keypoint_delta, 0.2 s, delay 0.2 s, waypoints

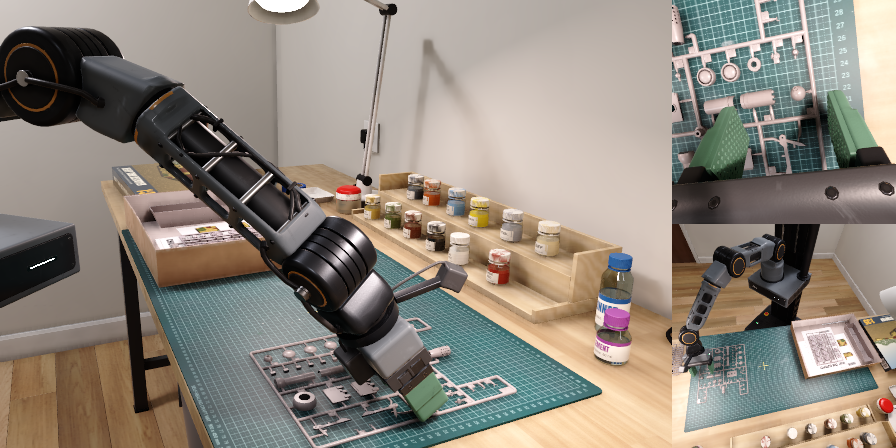R 87 367 605, 48 84 23, 42 1 -91, 66. Camera 400, 0 29 96, 100 -1 0

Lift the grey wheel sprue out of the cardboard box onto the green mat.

R479442541510499478489499524
